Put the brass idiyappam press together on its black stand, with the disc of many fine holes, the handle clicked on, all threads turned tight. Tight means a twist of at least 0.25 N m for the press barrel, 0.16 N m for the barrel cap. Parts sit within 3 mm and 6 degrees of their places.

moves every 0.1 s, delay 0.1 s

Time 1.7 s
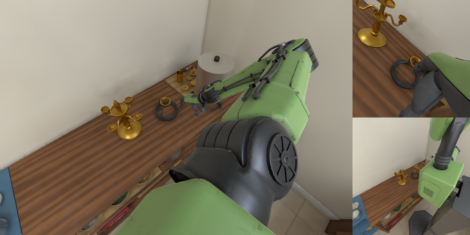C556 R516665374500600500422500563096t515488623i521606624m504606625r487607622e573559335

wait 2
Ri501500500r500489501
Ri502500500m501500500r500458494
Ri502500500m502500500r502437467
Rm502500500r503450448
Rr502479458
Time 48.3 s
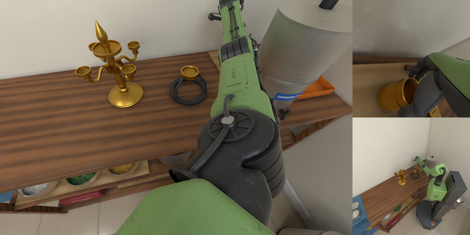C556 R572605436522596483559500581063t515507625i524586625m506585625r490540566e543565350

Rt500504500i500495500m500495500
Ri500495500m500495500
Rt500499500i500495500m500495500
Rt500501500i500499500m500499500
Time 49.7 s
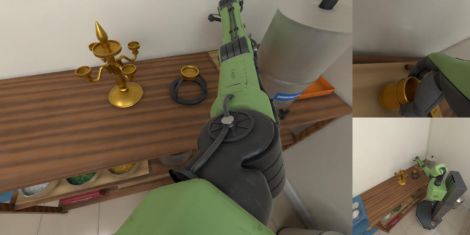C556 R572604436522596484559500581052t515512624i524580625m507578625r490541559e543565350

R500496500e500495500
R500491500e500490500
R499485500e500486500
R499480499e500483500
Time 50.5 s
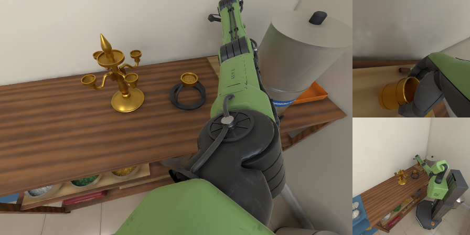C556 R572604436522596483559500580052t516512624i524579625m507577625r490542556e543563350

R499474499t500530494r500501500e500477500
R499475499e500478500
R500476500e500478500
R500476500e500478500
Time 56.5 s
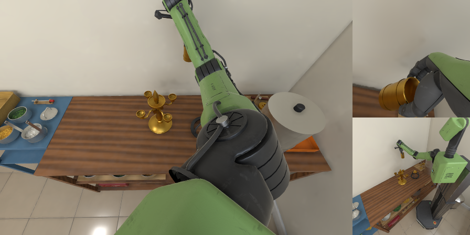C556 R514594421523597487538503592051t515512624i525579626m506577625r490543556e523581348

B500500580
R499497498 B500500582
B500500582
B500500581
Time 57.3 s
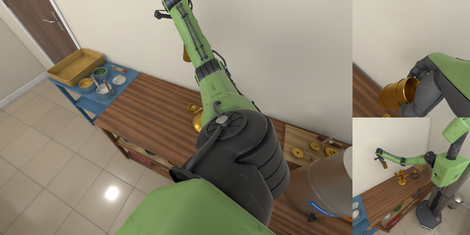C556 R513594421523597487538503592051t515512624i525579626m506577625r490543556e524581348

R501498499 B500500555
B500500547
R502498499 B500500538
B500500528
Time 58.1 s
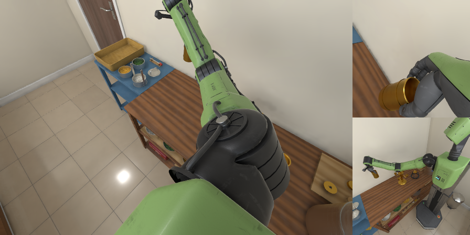C556 R514594421523596487538503592051t515512624i525579626m506577625r490543556e528581347

B468500499
B469500499
B481500500
R497498500500500500500
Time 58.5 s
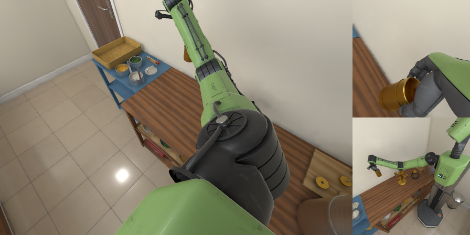C556 R514594421523597488538503592051t514512624i525579626m506577625r490543556e526581349

R492502505t503530494i497484497 B500500500
B500500500
B498500500
B496500500
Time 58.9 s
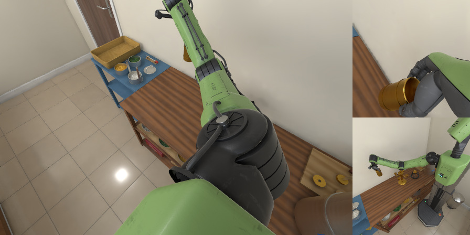C556 R515595421523596487538503592051t515512624i524579626m506577625r490543556e529581346

B494500500
B493500500
B493500500
B493500500
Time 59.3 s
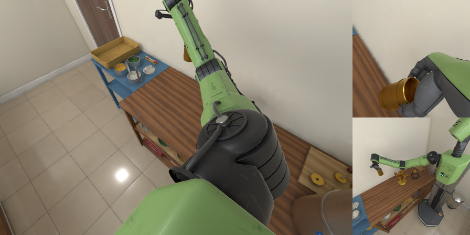C556 R514594421523596487538503592051t516512624i523579626m506577625r490543556e527581348

B493500500
B492500500
Rt500530494 B491500500
B490500500
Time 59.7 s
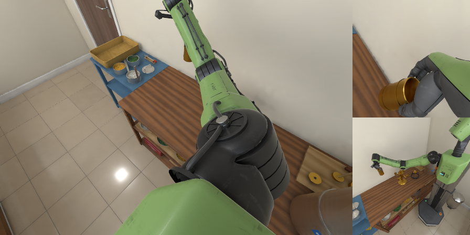C556 R514594421523596487538503592051t516512624i523579626m506577625r490543556e527581348

B490500500
B489500500
B489500500
B489500500
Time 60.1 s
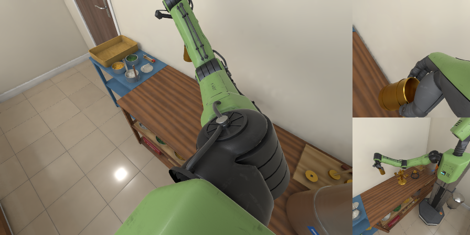C556 R514594421523596487538503592051t515512624i523579626m506577625r490543556e527581347

B489500500
B489500500
B489500500
B489500500
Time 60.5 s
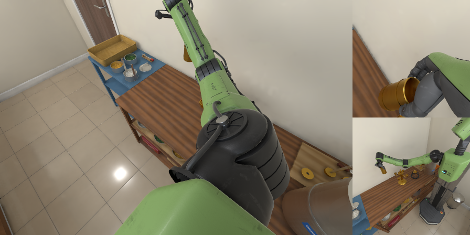C556 R514594421523596487538503592051t515512624i523579626m506577625r490543556e527581348

B490500500
B490500500
B490500500
B490500500
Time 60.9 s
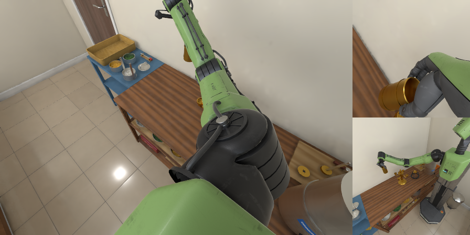C556 R514594421523596487538503592051t515512624i523579626m506577625r490543556e527581348

B491500500
B492500500
B493500500
B493500500
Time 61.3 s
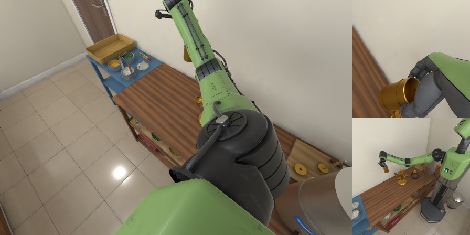C556 R514594421523596487538503592051t515512624i523579626m506577625r490543556e527581348

B494500500
B495500500
B496500500
B497500500
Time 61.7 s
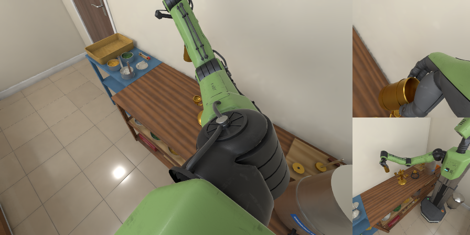C556 R514594421523596487538503592051t515512624i523579626m506577625r490543556e527581348

B498500500
B498500500
hold
hold
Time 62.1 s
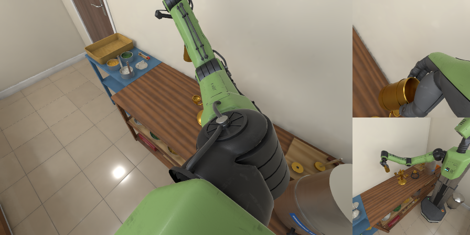C556 R514594421523596487538503592051t515512624i523579626m506577625r490543556e527581348

hold
hold
hold
hold
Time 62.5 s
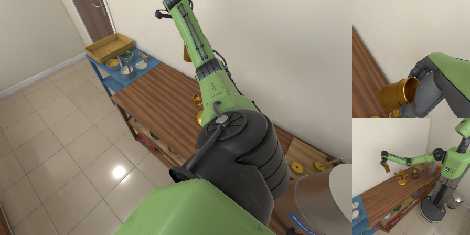C556 R514594421523596487538503592051t515512624i523579626m506577625r490543556e527581348

hold
hold
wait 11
R490502496499496499500
R478507493499491499500
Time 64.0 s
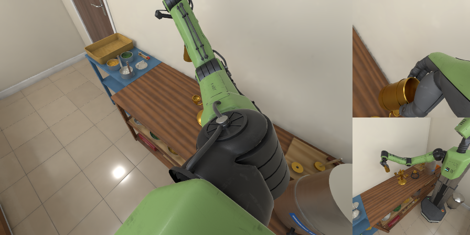C556 R514594421523596487538503593051t515512624i523579626m506577625r490543556e526581348

R464513488498485498500
R455516483497481498500
R449518479497479498500
R448519476497478498500
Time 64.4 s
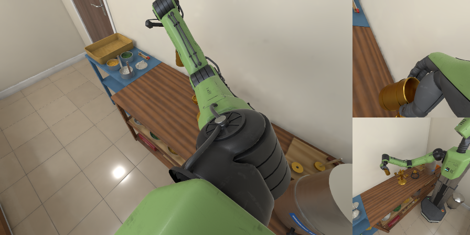C556 R498601416529595490515506599051t515512624i523579626m506577625r490543556e519589344

R449518473498477499500
R450517470498477499500
R451516467498477499500
R452516465498478500500
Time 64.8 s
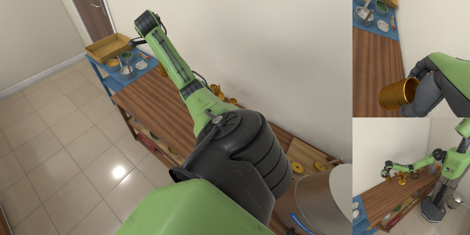C556 R477609404533594498482509598051t515512624i523579626m506577625r490543556e511600337

R454514463498478500500
R455513461499478501500
R457511458499478502500
R459509455499478502500
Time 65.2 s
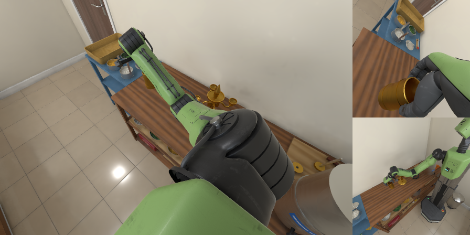C556 R459616389532595507451510586051t515512624i523579626m506577625r490543556e503609328

R461506453500477503500
R463505451501478504500
R466502450501479504500
R470500453501480504500
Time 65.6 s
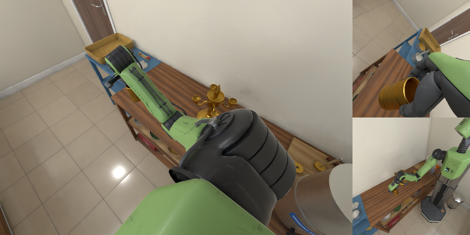C556 R442619370524596517425507566051t515512624i523579626m506577625r490543556e496618314

R477498461501485504500
R484498472501490504500
R492498485500494502500
hold
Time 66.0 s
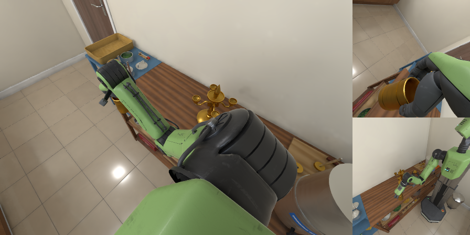C556 R434619356514596523413501549051t515512624i523579626m506577625r490543556e492622305

hold
hold
R500498499
hold
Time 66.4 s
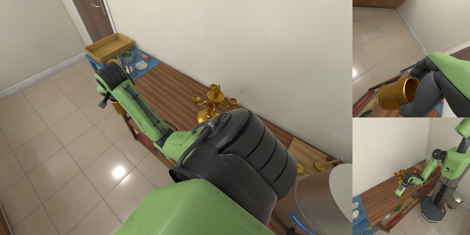C556 R433619355515596523413502549051t515512624i523579626m506577625r490543556e491621305

hold
R501498499
hold
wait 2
B500500496
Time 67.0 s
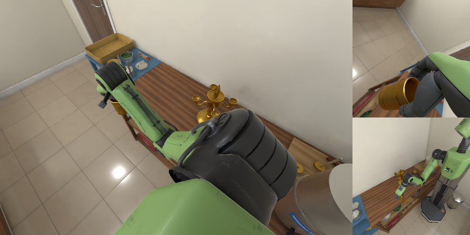C556 R433619355514596523413502549051t515512624i523579626m506577625r490543556e491621305

B500500484
B500500472
B499500468
B498500478
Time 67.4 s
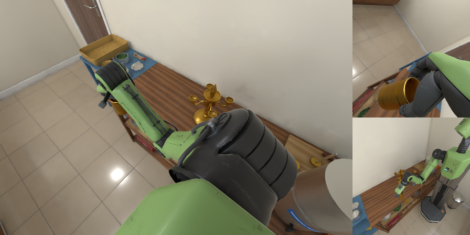C556 R434619355515596523413502549051t515512624i523579626m506577625r490543556e492621305

B492500494
B478500498
Rt501530494m501484494 B463500494
B452500490
